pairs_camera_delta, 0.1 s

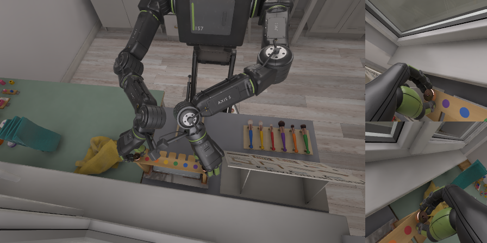R -168 124 696, 8 49 87, -96 27 -7, 23, tips 15 27 125, 24 65 126, 6 64 126, -10 43 56, -22 42 51. L 78 155 658, 8 49 87, -61 -67 43, 22, tips 15 -28 125, 24 -65 126, 7 -65 126, -10 -40 66, -21 -39 60. Base. Camera 871, -8 -49 -87

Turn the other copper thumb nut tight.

R: position x=+0 y=+0 z=+1 rotation rx=-1.1 ry=-6.6 rz=-11.9 grip=+11 thumb thumb_x=+0 thumb_y=-4 thumb_z=+0 index index_x=+0 index_y=+6 index_z=+0 middle middle_x=+0 middle_y=+7 middle_z=+0 ring ring_x=+0 ring_y=-1 ring_z=+1 little little_x=+0 little_y=-1 little_z=+1 | L: position x=+0 y=+0 z=+1 rotation rx=+0.5 ry=+2.9 rz=+5.0 grip=-16 thumb thumb_x=+1 thumb_y=-8 thumb_z=-2 index index_x=-1 index_y=+5 index_z=-1 middle middle_x=+0 middle_y=+3 middle_z=-1 ring ring_x=+0 ring_y=+0 ring_z=-1 little little_x=+0 little_y=+0 little_z=-2 | base forward=+0 left=+0 turn_left=+0.0
